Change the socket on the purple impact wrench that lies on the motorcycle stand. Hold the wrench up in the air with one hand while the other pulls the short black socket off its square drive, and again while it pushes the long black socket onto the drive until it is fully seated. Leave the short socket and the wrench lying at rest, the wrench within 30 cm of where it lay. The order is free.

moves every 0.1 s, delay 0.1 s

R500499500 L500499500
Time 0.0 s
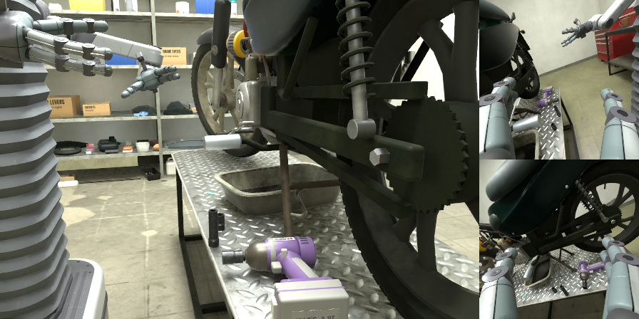C513 R450495392593507537531540414126t500425646i512574647m488574647e314441372 L438514511524507403410539480126t500575645i512426647m488426647e343463544

Le499499507
Le497497518
Le497494526
Le499493528
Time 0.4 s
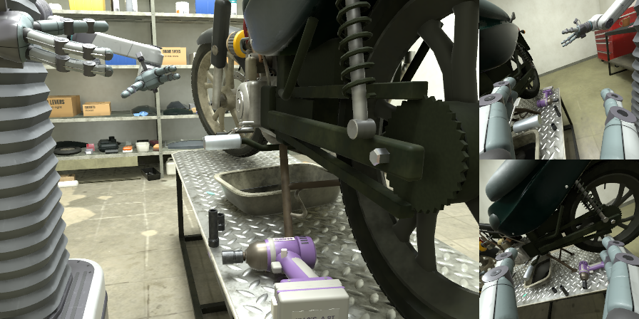C513 R450495392593507537531540414126t500425646i512574647m488574647e314442372 L438514511524507403410539481126t500575645i512426647m488426647e342462550

Le501492527
R501499501499500500500t500502500i500498500m500498500 L500499500t500498500i500502500m500502500e502492525
R511499502494499504500t500508500i500493500m500493500 L503500494500498501500t500492500i500508500m500508500e501495514
R523499504488497509500t500512500i500488500m500488500 L507502488501496503500t500488500i500512500m500512500
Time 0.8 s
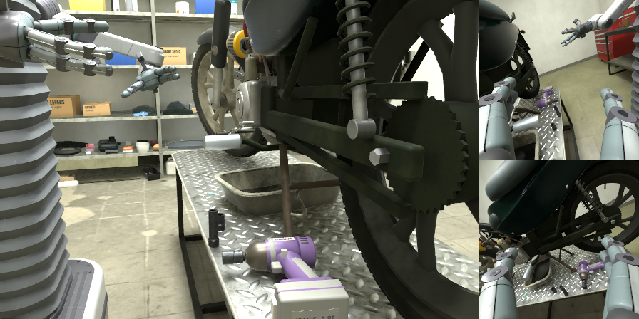C513 R451496393593510537530538413125t500428646i512570647m488570647e315442371 L439514510525507403410538480125t500572646i512429647m488429647e343459560

R528498505485496511500t500511500i500489500m500489500 L509503483501495504500t500489500i500511500m500511500
R527498505484496511500t500508499i500490499m500490499 L510503483501494505500t500492500i500511500m500511500
R523498504484495510500t500506500i500489500m500489500 L510504484501494505500t500494500i500511500m500511500
R521497504483494509500t500505500i500489500m500489500 L510503483501495504500t500495500i500511500m500511500
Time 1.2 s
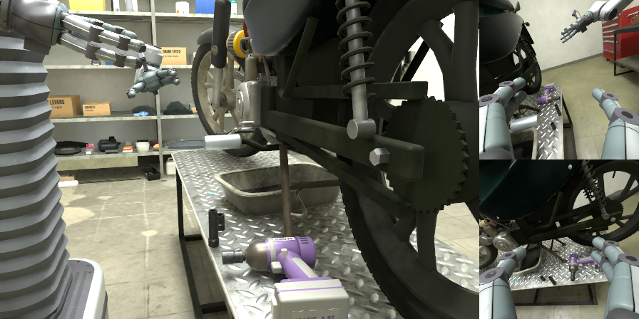C513 R462496395587532537532522408098t500441646i512556647m488556647e325441359 L443516503532511406409533473098t500559646i512444647m488444647e342460556

R517497503483494508500t500506500i500495500m500495500 L509503484501495504500t500494500i500511500m500511500
R516496503483493508500t500507500i500496500m500496500 L509503484501494504500t500493500i500511500m500511500
R514496502483493508500t500508500i500497500m500497500 L509504484501494504500t500492500i500511500m500511500
R513496501483492507500i500491500m500491500 L510503483501495504500t500491500i500504500m500504500
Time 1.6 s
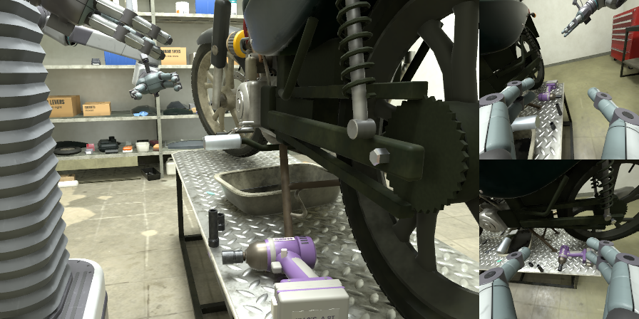C513 R469495396579550535539503408083t500449646i512549647m488549647e340434343 L448518496538514409410528467077t500551646i512458647m488458647e342462553

R512497500483491507500t500498500i500499500m500499500 L510503484501495505500t500491500i500505500m500505500
R511496501484491507500t500501500i500501500m500501500e552463466 L510503484501494504500t500491500
R510495500484491506500i500502500m500502500e553460471 L509503484501494504500t500501500i500501500m500501500
R509495499484490506500e552459478 L509503484500495504500t500492499i500510499m500510499
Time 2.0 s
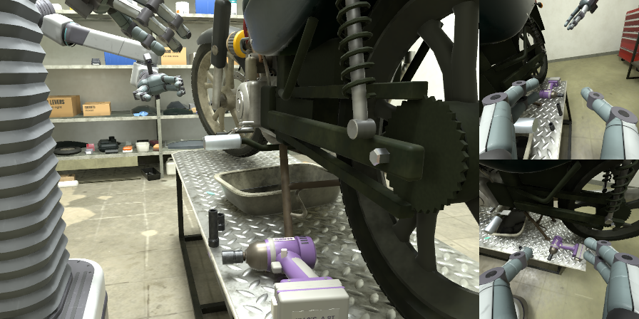C513 R475495395568567530553484417078t500451646i512547647m488547647e361419329 L453520488545518412411522459065t500543646i512462647m488462647e343462548

R509494499484490506500e551459484 L509503484500495504500t500499500i500501500m500501500
R509493500484490505500e547462490 L509503485501494504500t500496500
R508494498484489505500e541467495 L509503485501494505500i500497500m500497500
R508494497485488505500 L509502484501495505500
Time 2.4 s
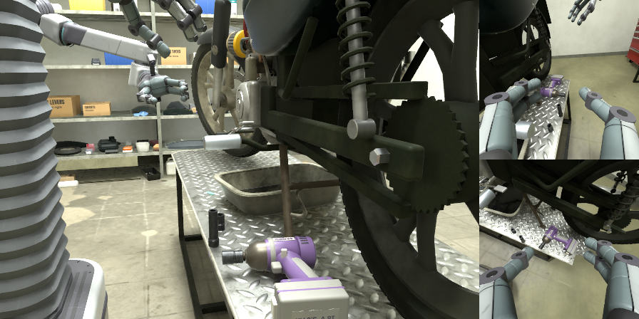C513 R479493394559578523566470431078t500451646i512547647m488547647e380404325 L457522482550522416413516453059t500539646i512463647m488463647e344463544

R508493497485488505500 L509502484501495504500
R507493497486487504500 L508503484501495504500
R507493497486486504500 L508503483501494504500
R507494497486486504500 L509502484501494504500
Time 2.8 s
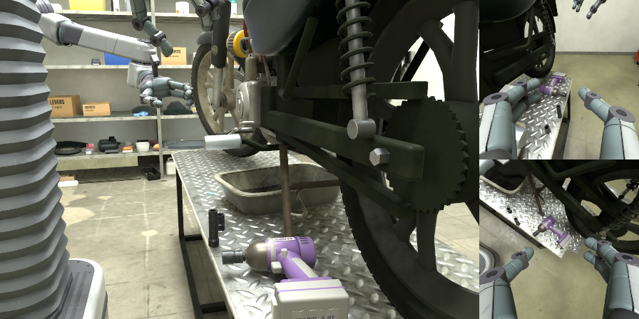C513 R482492393551584517578463449078t500451646i512547647m488547647e387400326 L461523476554525420416512447059t500539646i512463647m488463647e346463540

R508493498487486504500 L509503483501495504500
R508493497488485504500 L510503485501495504500
R508493497488484504500 L510503484501494505500e508499492
R508493497489484503500 L509503484501494505500
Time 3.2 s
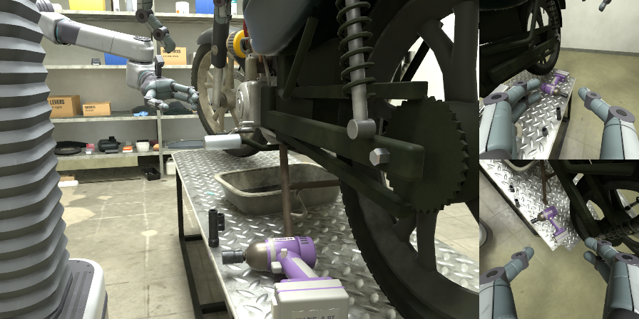C513 R485490391543589512588461475078t500452646i512547647m488547647e391403327 L466525469558530425420507441059t500539646i512463647m488463647e349463535

R508493497490484502500 L509502484501495504500
R508494497490483502500 L508502484501495504500
R509494497491482502500 L509503484501494504500
R508495497493482502500 L509503484501495504500
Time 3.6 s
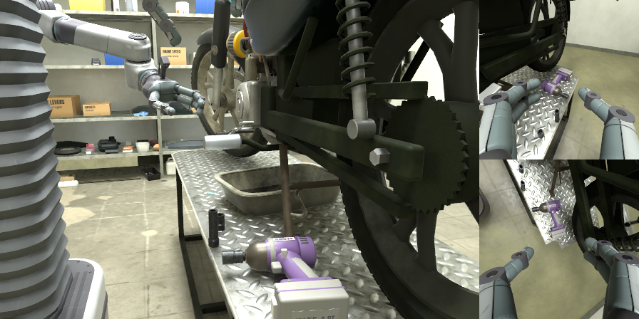C513 R489488390538592509592462502078t500452646i512547647m488547647e394405329 L470527462562535430424503435059t500539646i512463647m488463647e352463530

R508496497494481502500 L509503483501495504500
R508496498494482501500 L509502485501495504500
R505497499496488500500 L505501490501496503500
R501497500
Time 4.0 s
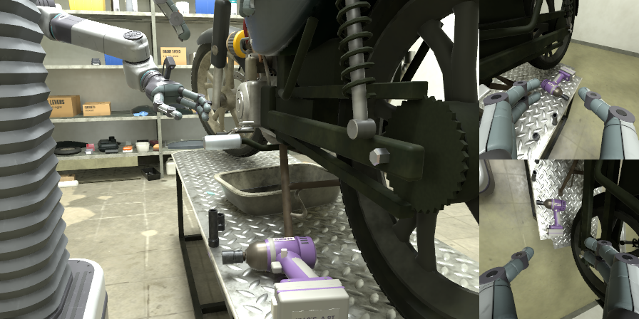C513 R493487388534594510590465527078t500452646i512547647m488547647e396406330 L474528456564539434428500430059t500539646i512463647m488463647e355462523

hold
hold
hold
hold
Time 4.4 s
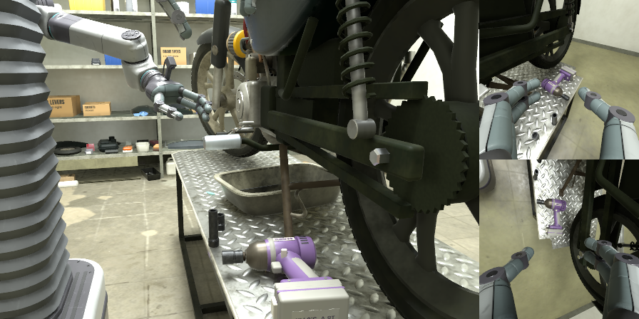C513 R493487388534594511589465528078t500452646i512547647m488547647e396405330 L474529456564539434429500430059t500539646i512463647m488463647e355462522

hold
R498498501 L499498501
hold
R498497501
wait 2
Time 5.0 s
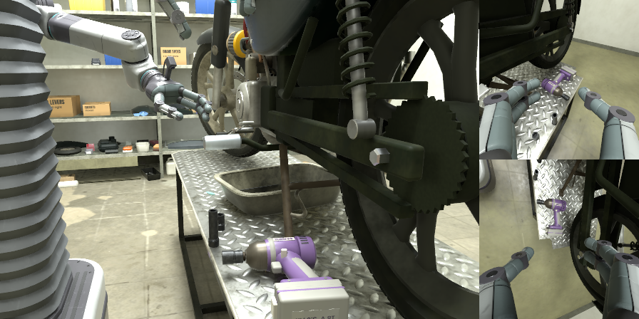C513 R492487388534594511589465528078t500452646i512547647m488547647e396405330 L474528456565539434429500430059t500539646i512463647m488463647e355462523

R499499500 L499498501
R499502500e501504500 L499497501e498504500
R498507501e501508500 Le495510499
R498511501e502512500 Le493515497
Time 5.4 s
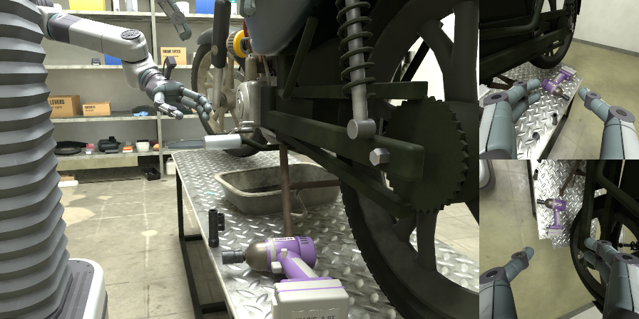C513 R492489388534594511589465528078t500452646i512547647m488547647e396407330 L474529456564539434429500430059t500539646i512463647m488463647e354463523

R499513501e502514500 Le492519496
R499515501e502516500 L500497500e491521495
R499518501e503518499 Le490524495
R499517500500500500500e503517499 Le490523494
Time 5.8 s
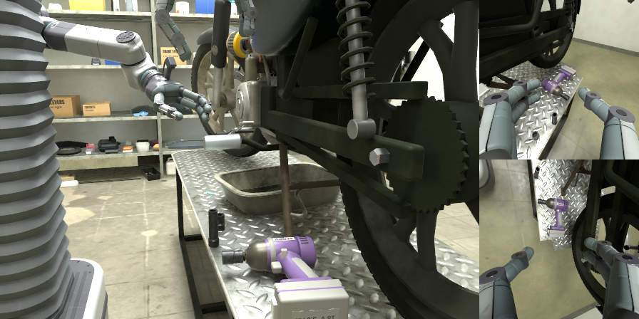C513 R492496388534594510589465528078t500452646i512547647m488547647e397413330 L474528456564539434429500430059t500539646i512463647m488463647e350472521

R499517500e503517499 Le491523494
R499516501e503516499 Le493521495
R499514501e503514499 L498499500e494519496
R499510501e502511499 Le496515496
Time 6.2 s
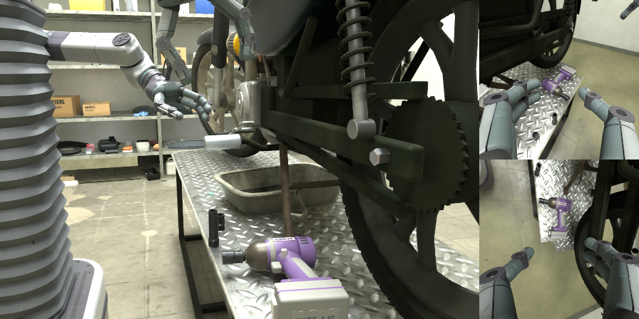C513 R492504388533594511590465528078t500452646i512547647m488547647e398420329 L474528456564540434429500430059t500539646i512463647m488463647e346481519

R499508500e502508500
Re501505500 L499499501
L499499501
hold
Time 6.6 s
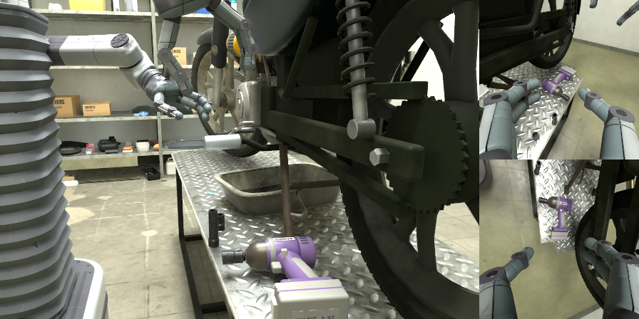C513 R492506388533594511590465528078t500452646i512547647m488547647e398421329 L474528456564539434429500430059t500539646i512463647m488463647e345484518

R499499501
hold
hold
Le503501504
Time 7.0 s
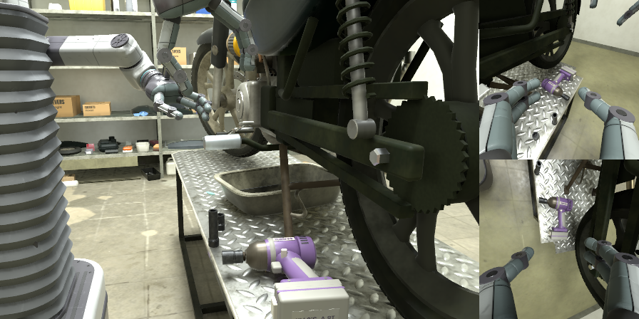C513 R492506388533594511590465528078t500452646i512547647m488547647e398422329 L474528456565539434429500430059t500539646i512463647m488463647e345484518

Le507502519
L499499500e512502532
Le516500537
L499499501e517498535
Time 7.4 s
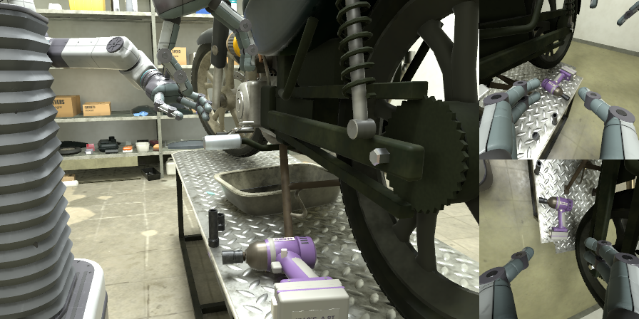C513 R492506388533594511590465528078t500452646i512547647m488547647e398422329 L474528456565539435429500430059t500539646i512463647m488463647e349485529

Le517496532
Le517494527
Le517494523
Le516494520
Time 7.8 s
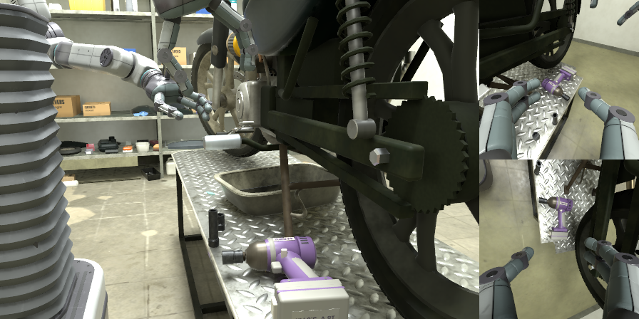C513 R492506388533594511590465528078t500452646i512547647m488547647e398422329 L474528456565540435429500430059t500539646i512463647m488463647e355483541

Le514494517
Le513494514
hold
hold
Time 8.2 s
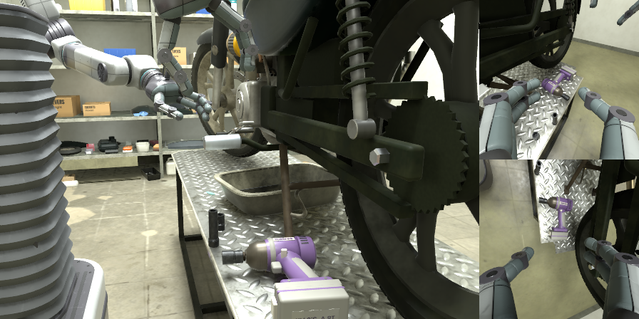C513 R492506388533594511590465528078t500452646i512547647m488547647e398422329 L474528456564539434429500430059t500539646i512463647m488463647e360481547

hold
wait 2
R499501501 L499498501
R499503501e501505501 Le502503502
R498505501e501507500 Le501507503
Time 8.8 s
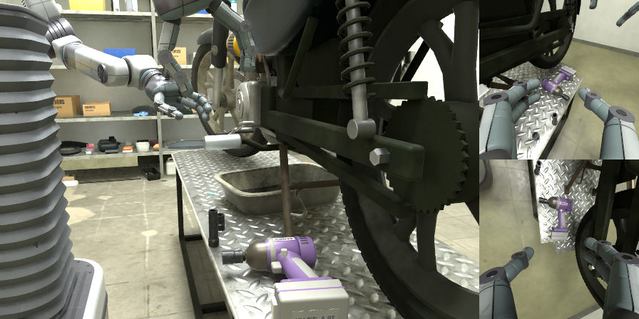C513 R492507388533594511590465528078t500452646i512547647m488547647e398422329 L474528456565539434429500430059t500539646i512463647m488463647e360481547

R499506500e501508500 Le501509502
R499507500e502508500 Le500510503
R499508500e502509500 L499497500e500512503
R498511501e502511500 Le501514504
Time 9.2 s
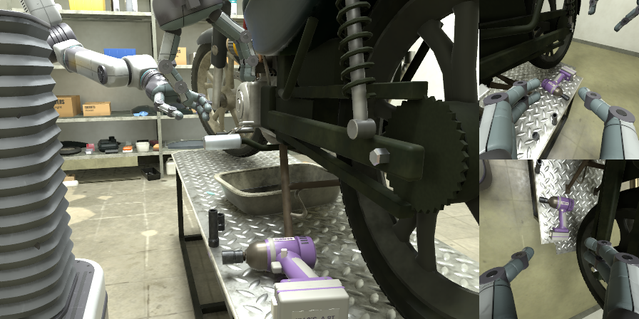C513 R492512388533594511590465527078t500452646i512547647m488547647e398426329 L474528456564539434429500430059t500539646i512463647m488463647e359485548

R499512501e503512500 Le501515504
R499513501e503512500 Le501516504
R499515500e504513500 Le501518504
R499515500e504514499 L499497501e502520504
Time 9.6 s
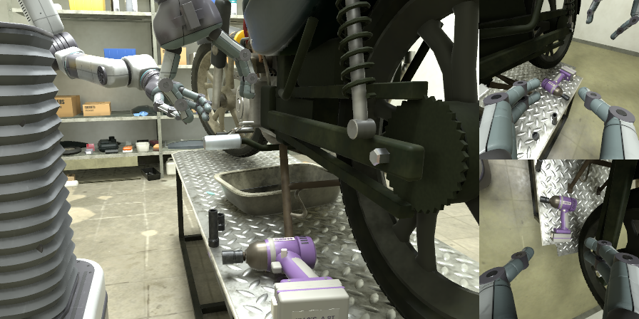C513 R492518388533594511590465528078t500452646i512547647m488547647e399430329 L474528456564539434429500430059t500539646i512463647m488463647e359492550

R499517500e505514499 Le502522505
R499518501e506514499 L500497501e503523505
R499518501500500500500e506513500 Le504523504
R499520500e507513500 Le504524504
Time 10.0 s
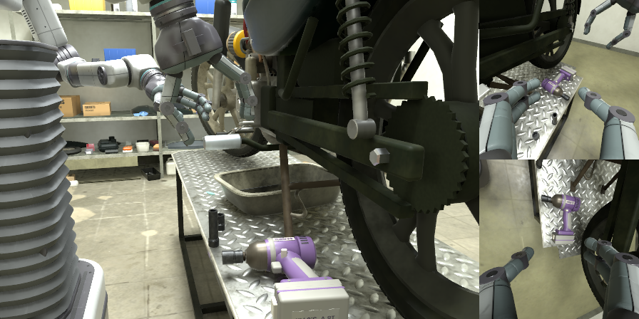C513 R492528388533594510590465527078t500452646i512547647m488547647e401436328 L474528456564539435429500430059t500539646i512463647m488463647e360502552

R498521501e507513500 Le505524504
R498522501e508513500 Le505525503
R499522500e508512500 Le506525503
R500521500e509512501 Le506525503
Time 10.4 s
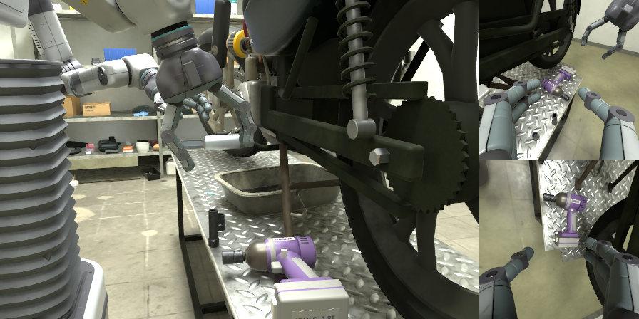C513 R492536388533594510590465528078t500452646i512547647m488547647e405440328 L474528456564539434429500430059t500539646i512463647m488463647e362512554

R499522500e509512501 Le507525502
R498522500e510511502 Le507526501
R498521500e511508502 Le508526501
R500517501e512506503 Le509526501
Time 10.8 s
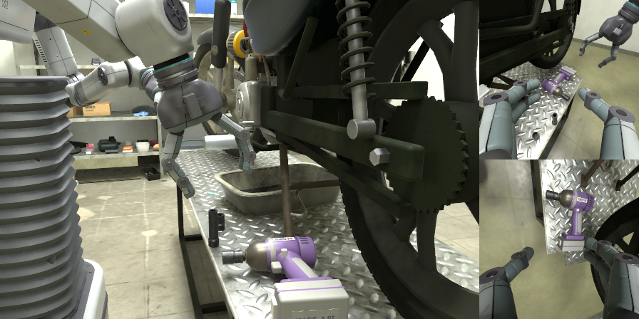C513 R492546388533594510590465527078t500452646i512547647m488547647e409443329 L474528456564539434429500430059t500539646i512463647m488463647e364523555

R498519500e513505503 Le510526500
R499519501e513505504 Le510527499
R499519500e513506505 Le511528498
R499520501e513507505 Le512529497
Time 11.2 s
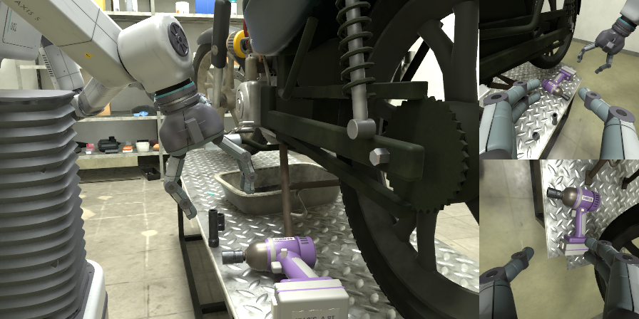C513 R492556388533594510590465527078t500452646i512547647m488547647e414444330 L474528456564539434429500430059t500539646i512463647m488463647e368534554

R499519500e513507506 Le513529497
R499518500e512506507 Le514528496
R499516500e511507507 Le515528495
R499515501e510507507 Le515528495
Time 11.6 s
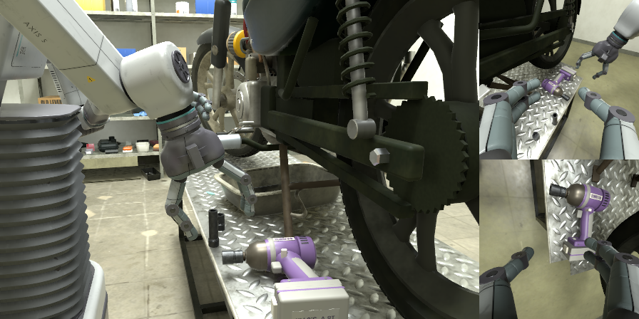C513 R492564388533594510590465527078t500452646i512547647m488547647e419446333 L474528456564539434429500430059t500539646i512463647m488463647e373546553

R499514501e509507507 Le516528494
R498513500e508507507 L499499500e516527493
R498512500e506508506 L499500500e514523493
R499510500e505508504 Le512518494
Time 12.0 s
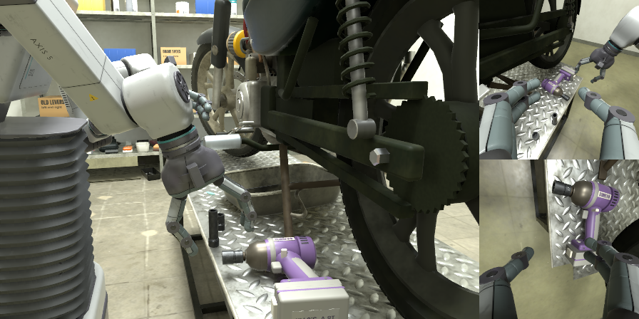C513 R492571389533594511590465527078t500452646i512547647m488547647e421447336 L474528456565539434429500430059t500539646i512463647m488463647e379557550

R499508500e505509503 Le510515496
R499508500e504509502 Le509513496
R499506500e503509502 L499500501e507511496
R499504500e503507501 Le506508497
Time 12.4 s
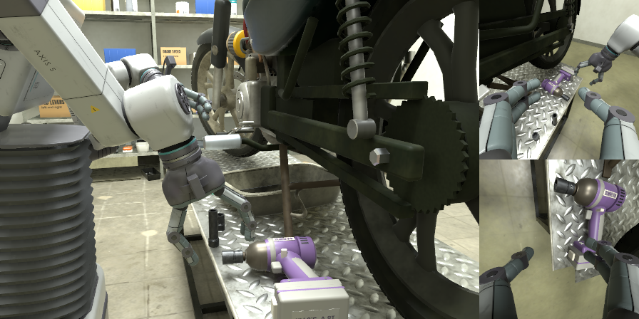C513 R492574388533594511590465527078t500452646i512547647m488547647e422450338 L474528456565539434429500430059t500539646i512463647m488463647e383563548

R499502501e502506500
L499500500
hold
R498499500
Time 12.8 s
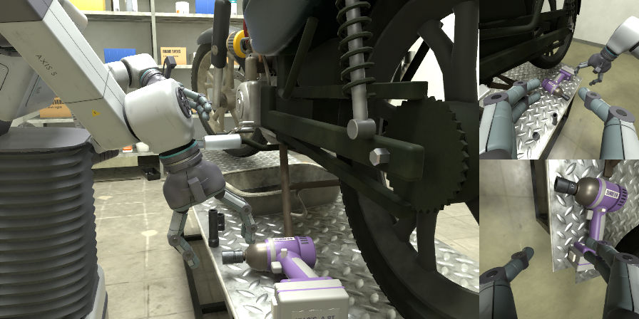C513 R492574389533594511590465527078t500452646i512547647m488547647e422450338 L474528456565539434429500430059t500539646i512463647m488463647e384564547

hold
hold
hold
R517501507
R535502514500500499500
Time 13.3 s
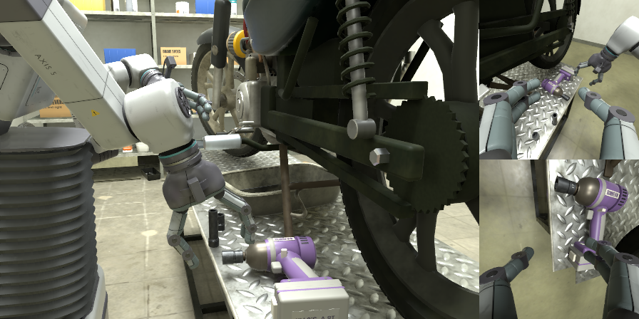C513 R495574390533594511590465528078t500452646i512547647m488547647e423452338 L474528456565539434429500430059t500539646i512463647m488463647e384564547

R543504517
R542502517
R534500513499500499500
R525499508e488587493
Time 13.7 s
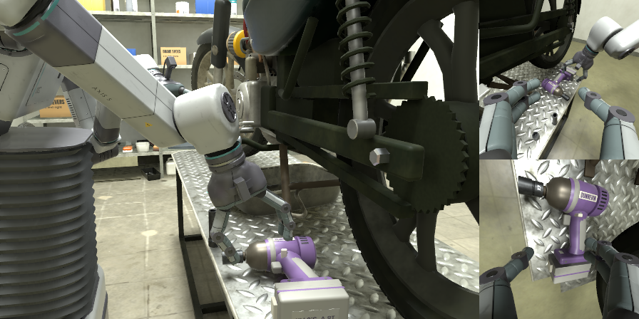C513 R512576397534594510589465528078t500452646i512547647m488547647e428476334 L474528456565539434429500430059t500539646i512463647m488463647e384564547

R519499505e487584501
R518499508
R512500507
R505499504
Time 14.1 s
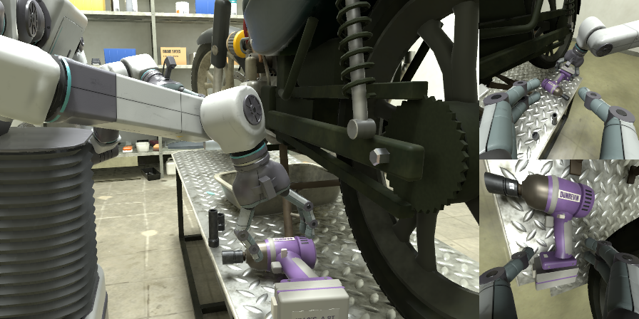C513 R520577399534594510589465528078t500452646i512547647m488547647e424502335 L474528456565539434429500430059t500539646i512463647m488463647e384565547

R500498501500500499500
hold
hold
R504510500500500500500t500502500i500499500m500499500
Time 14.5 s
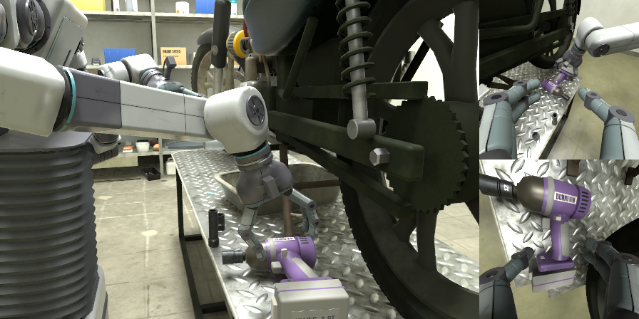C513 R520577399535593510589464528078t500452646i512547647m488547647e424503335 L474528456565539434429500430059t500539646i512463647m488463647e384565547

R509522502500500501500t500507500i500493500m500493500
R510527503t500512500i500488500m500488500
R509524503i500488500m500488500
R507520503t500504500i500495500m500495500
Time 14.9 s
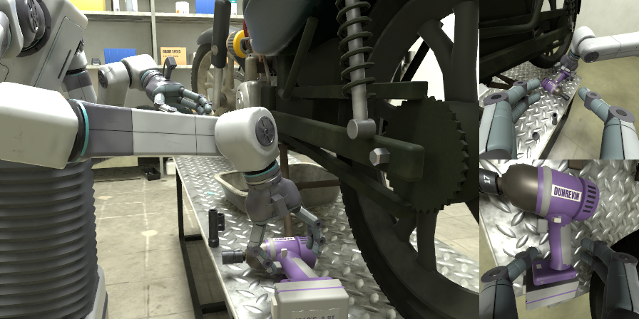C513 R524588400533594511590465528056t500462646i512536647m488536647e426515340 L474528456564539434429500430059t500539646i512463647m488463647e384565547

R505516503t500504500i500496500m500496500
R504512502t500510498i500493499m500493499
R503511501t500502500i500498500m500498500
R502507501t500499500
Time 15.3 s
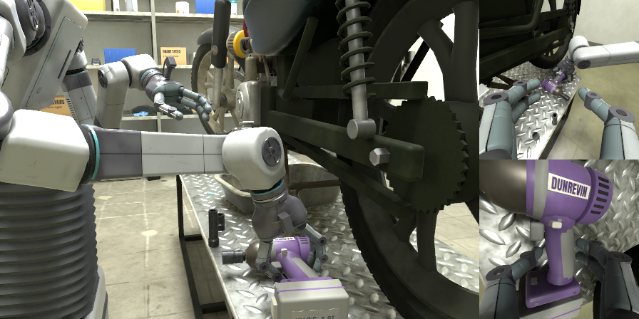C513 R526594401533594511589465528047t500468645i512532647m488532647e426521344 L474528456565539434429500430059t500539646i512463647m488463647e384565547

Rt500497500
Rt500499500i500501500m500501500
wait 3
Rt500505500i500495500m500495500
hold
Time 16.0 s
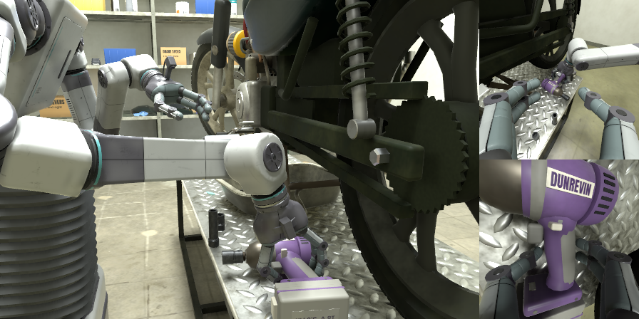C513 R527594401534594510589465528048t500467645i512532647m488532647e427522344 L474528456564539434429500430059t500539646i512463647m488463647e384565547

Rt500505500i500495500m500495500
Rt500505500i500495500m500495500
Rt500505500i500495500m500499500
Rt500505500i500499500
